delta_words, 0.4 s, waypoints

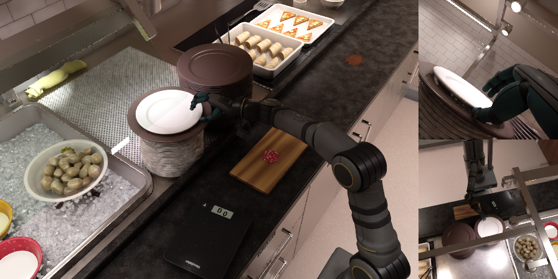R -59 742 863, -72 67 19, -59 -73 34, 30, tips 13 18 104, 18 61 105, 3 61 105. Camera 1821, -3 70 71, 100 4 0

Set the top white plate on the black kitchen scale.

R left 28 down 8 away 12 tipaway 2 tipright 1 open 1t500500500m500499499
